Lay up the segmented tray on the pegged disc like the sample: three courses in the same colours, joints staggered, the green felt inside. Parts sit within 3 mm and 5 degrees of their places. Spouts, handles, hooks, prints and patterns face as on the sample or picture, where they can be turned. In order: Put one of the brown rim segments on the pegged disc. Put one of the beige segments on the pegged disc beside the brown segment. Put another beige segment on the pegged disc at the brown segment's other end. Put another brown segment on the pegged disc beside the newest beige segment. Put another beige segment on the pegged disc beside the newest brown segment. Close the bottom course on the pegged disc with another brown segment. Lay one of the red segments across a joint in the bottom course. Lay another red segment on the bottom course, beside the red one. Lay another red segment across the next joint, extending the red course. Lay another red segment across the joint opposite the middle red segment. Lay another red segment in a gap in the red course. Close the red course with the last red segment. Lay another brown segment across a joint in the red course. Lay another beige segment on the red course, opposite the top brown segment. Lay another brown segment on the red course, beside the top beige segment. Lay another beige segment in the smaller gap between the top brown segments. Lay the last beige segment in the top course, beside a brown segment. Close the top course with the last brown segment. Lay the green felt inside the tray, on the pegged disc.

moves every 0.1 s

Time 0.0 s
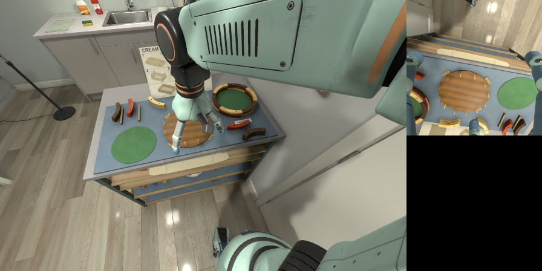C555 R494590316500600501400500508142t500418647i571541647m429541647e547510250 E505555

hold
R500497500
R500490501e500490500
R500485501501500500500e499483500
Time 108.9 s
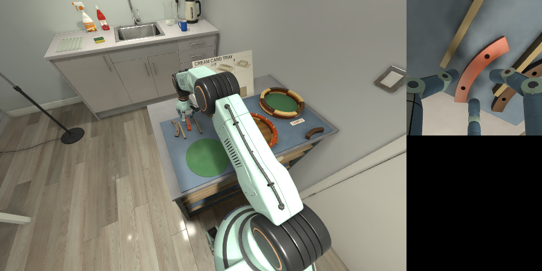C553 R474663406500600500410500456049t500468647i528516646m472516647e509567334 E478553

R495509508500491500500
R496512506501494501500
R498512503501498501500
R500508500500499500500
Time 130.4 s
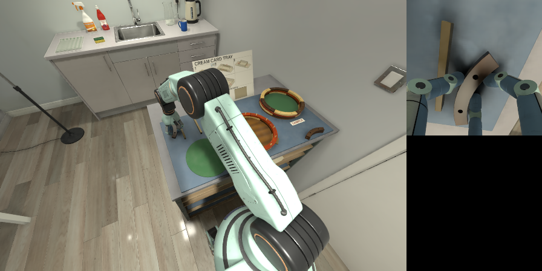C553 R458667385500600500400500491030t500476647i518512646m482513645e500560325 E478553

R509475500500509500500
R518467499500518500500
R532469498499531500500
R542478497499542500500
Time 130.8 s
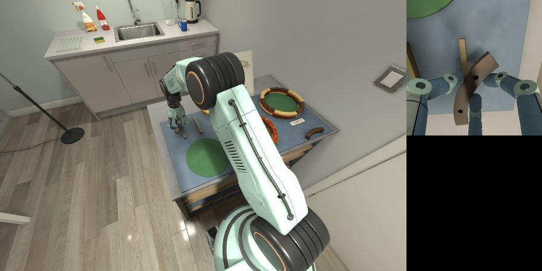C553 R468655385499600500404499527030t500476647i518512646m482513645e506549322 E478553

R546488497499546499500
R547494497499546499500
R547497497500547499500
R547499497500547499500
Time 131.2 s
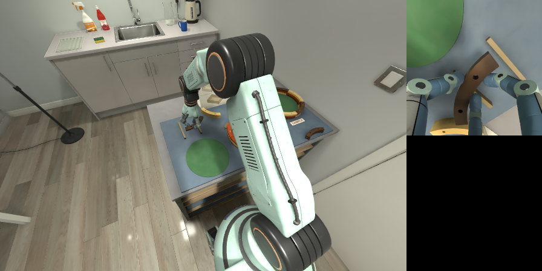C553 R489652383499600500445499584030t500476647i518512646m482513645e517540320 E478553

R548500497499547499500
R546500497499546500500
R547500497500547499500
R547500496499547499500
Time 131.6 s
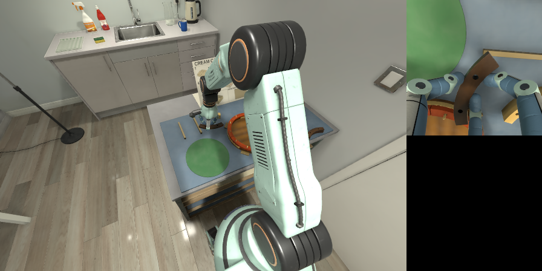C553 R510652382499600500513500599030t500476647i518512646m482513645e527535318 E478553

R546500497499546499500
R547500497499546499500
R547500497500547499500
R545501497500546499500
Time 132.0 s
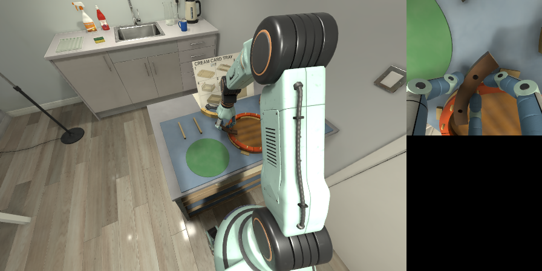C553 R530653380499600500575501567030t500476647i518512646m482513645e537532318 E478553

R540503497500540499500
R534503498500534499500
R523504498500523500500
R514504499500514500500
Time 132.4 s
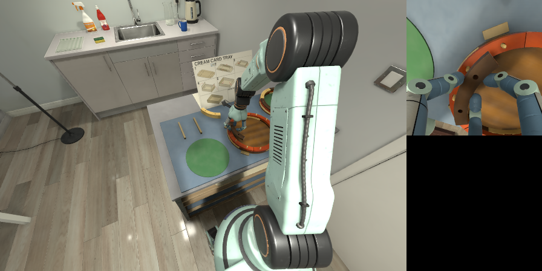C553 R543654379499600500596501528030t500476647i518512646m482513645e543531318 E478553

R506502499499506499500
hold
hold
hold
hold
